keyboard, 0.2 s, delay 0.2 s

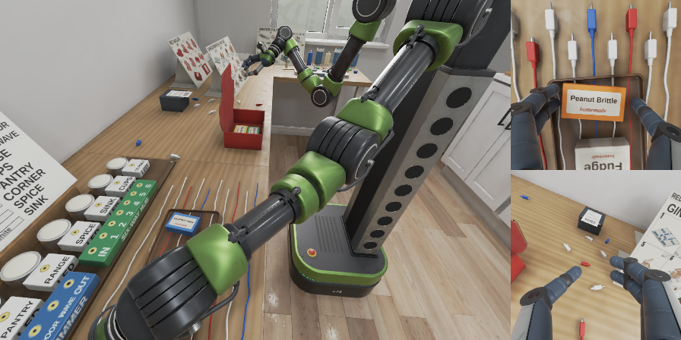R -32 311 1206, -85 53 3, -19 -36 91, 40, tips 0 -29 146, 12 28 147, -12 28 146. L -163 480 68, -6 96 -28, -98 0 20, 103, tips 0 61 146, 12 -60 146, -12 -60 147. Base. Camera 506, 2 62 79, 100 -4 0

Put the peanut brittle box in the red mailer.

L> x11 thumb 0 -1 0 index 0 2 0 middle 0 1 0
